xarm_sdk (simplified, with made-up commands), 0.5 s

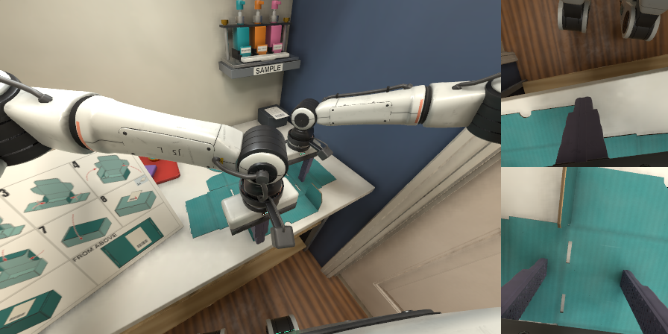R 507 -204 15, 1 0 -100, -27 96 0, 99. L 312 -57 67, 1 -2 -100, -27 96 -2, 0. Base. Head -9 45. Camera 148 -12 468, 71 -11 -70, -15 -99 0
right.set_servo_cartesian([506.7, -204.2, 14.8, -180.0, 0.5, -164.6])
right.set_gripper_position(658)
left.set_servo_cartesian([312.3, -57.4, 67.2, -179.0, 0.1, -164.5])
left.set_gripper_position(0)
base.move(0.0, 0.0, 0.0)
head.move(-8.7, 44.6)

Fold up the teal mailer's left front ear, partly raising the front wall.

right.set_servo_cartesian([505.2, -204.0, 0.9, -179.9, 0.1, -164.9])
right.set_gripper_position(664)
left.set_servo_cartesian([386.0, -31.2, 89.4, -180.1, 0.1, -164.5])
